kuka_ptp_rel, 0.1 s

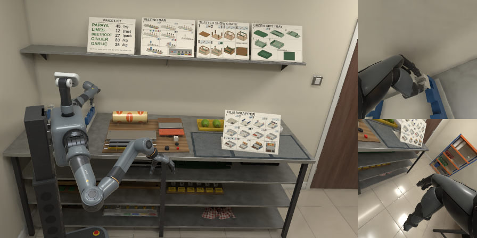R joints 1 65 1 138 48 -83 43, 489 -304 187, 0 0 -100, 100 -1 0, 96, tips 17 -13 122, 29 106 123, 6 107 125, -18 107 121. L joints 3 70 29 41 33 -62 33, 264 927 124, -2 2 -100, -12 -99 -1, 9, tips 16 -29 123, 25 -63 125, 6 -45 63, -14 -42 56. Torso joints 676. Base. Camera 38 -1515 1131, 37 82 -43, 92 -38 6

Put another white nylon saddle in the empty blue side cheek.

L: PTP_REL {A1 0.36, A2 -0.11, A3 -0.43, A4 -0.36, A5 -0.37, A6 0.14, A7 0.62}
L: GRIP(0.0)
